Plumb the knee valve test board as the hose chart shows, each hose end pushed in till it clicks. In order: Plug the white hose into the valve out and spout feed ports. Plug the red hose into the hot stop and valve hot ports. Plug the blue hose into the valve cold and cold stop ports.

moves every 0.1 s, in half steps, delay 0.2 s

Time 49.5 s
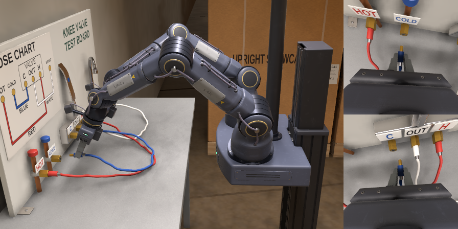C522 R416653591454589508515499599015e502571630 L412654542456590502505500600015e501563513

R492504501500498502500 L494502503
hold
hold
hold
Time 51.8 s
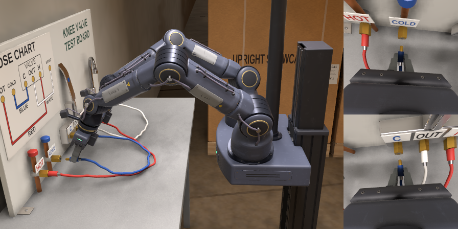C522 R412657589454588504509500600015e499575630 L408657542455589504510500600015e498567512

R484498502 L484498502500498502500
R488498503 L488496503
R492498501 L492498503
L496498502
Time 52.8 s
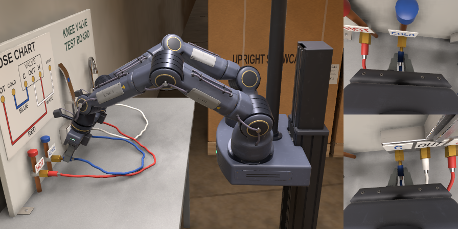C522 R407657590454589504509500600015e496580628 L402657543455589504509500600015e495571513

R465498505 L465498505
R467498505 L465498505
R467498505 L467498505
R478498504 L480498504
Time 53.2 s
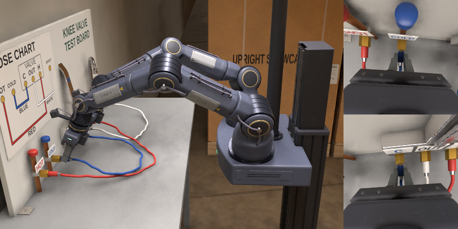C522 R404657590456589505510500600015e494585626 L399657543456590503509500600015e491575515

R492500503 L492498501
R504500500e507482515 L504498500
R506500501 L506498501
L504498502502500502500
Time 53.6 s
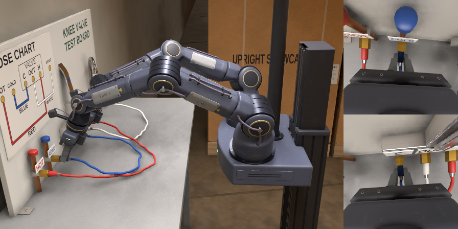C522 R404657590456590505510500600015e494585626 L399657543457590503509501600015e492575515

R504498502
hold
hold
hold
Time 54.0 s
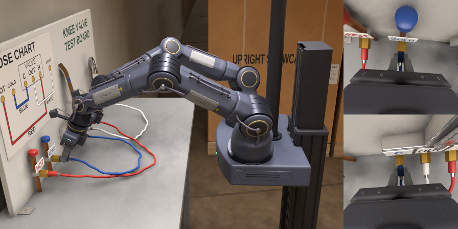C522 R404657590454589504509500600015e495583628 L399657543455589504509500600015e493573514

R506498501
hold
hold
R508498501500500500521 L504498500500500500521
hold
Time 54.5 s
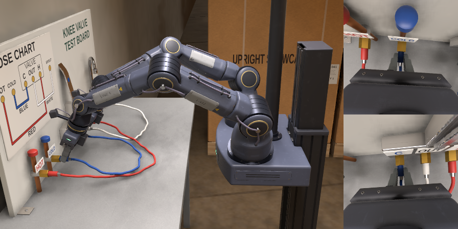C522 R404657590453588504509500600015e495582628 L399657543455589504509500600015e493573514

hold
hold
hold
hold
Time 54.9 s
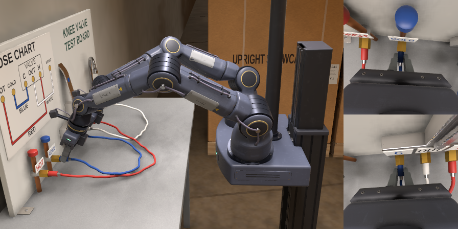C522 R405657590453588504509500600030e496582628 L399657543455589504509500600029e493573514

hold
L502498502
R508490501 L506490501
R520474500 L514478501
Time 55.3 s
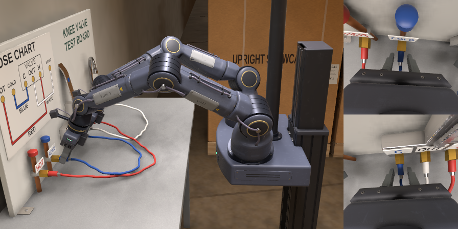C522 R405657590453588504509500600036e496582628 L399657543455589504509500600036e493573514

R534454501 L526464498
R548440507 L538452498
R558440520 L545448492
R566448540 L554446485
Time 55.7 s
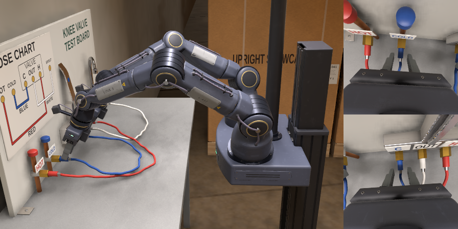C522 R409651590453588504509500600036e498577630 L403652542455589504509500600036e496569513

R569460559 L558452477
R568466569 L563458472
R568470569e554454561 L565464468
R568472571 L568464466
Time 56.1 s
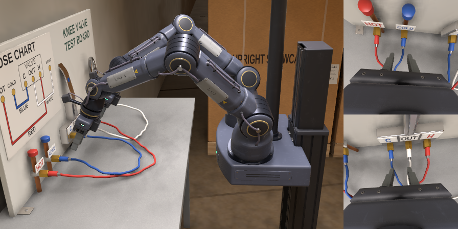C522 R424640601453588504509500600036e511559642 L415641538455589504509500600036e509557508

R566472567 L564468466
R562472564 L557470467
R551478551 L547478474
R535486535 L532484485
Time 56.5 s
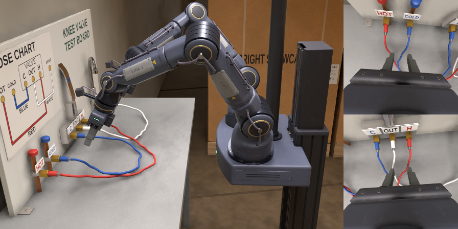C522 R438634615453588504509500600036e525550653 L429634531454589504509500600036e522549503

R520492522 L519490492
L508496497
hold
hold
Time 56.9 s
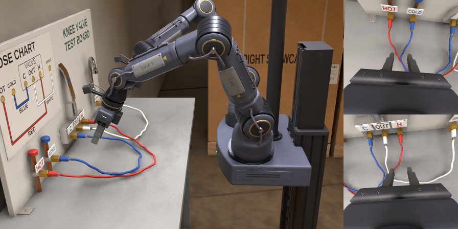C522 R443632620453588504509500600036e530548656 L433632528455589504509500600036e527547502

hold
hold
hold
R500498500
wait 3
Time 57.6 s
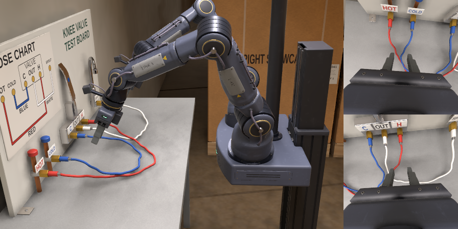C522 R443632620453588504509500600036e530548656 L433632528455589504509500600036e527547502

hold
hold
hold
hold
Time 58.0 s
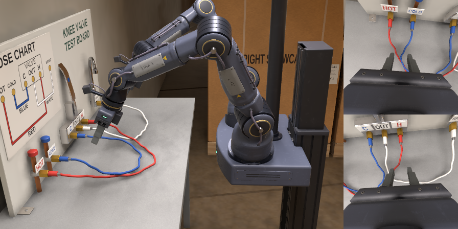C522 R442632620453588504509500600036e530548656 L433632528455589504509500600036e527547502

hold
hold
hold
hold
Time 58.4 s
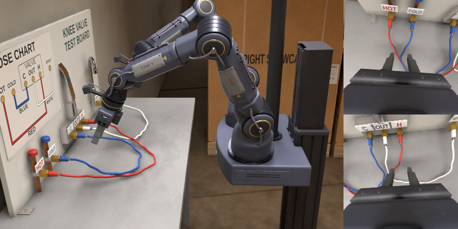C522 R442632620453588504509500600036e530548656 L433632528455589504509500600036e527547502

done
